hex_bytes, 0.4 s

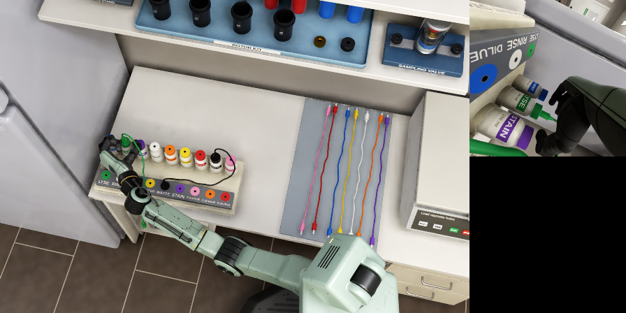R -406 1626 794, 19 21 96, -98 -4 20, 41, tips 20 14 139, 20 96 140, 8 53 90, -13 49 80. Base. Camera 2530, -2 91 41, 100 2 0

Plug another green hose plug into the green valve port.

81080C50E800800800AA1801818801800800800800800800800800800800800800
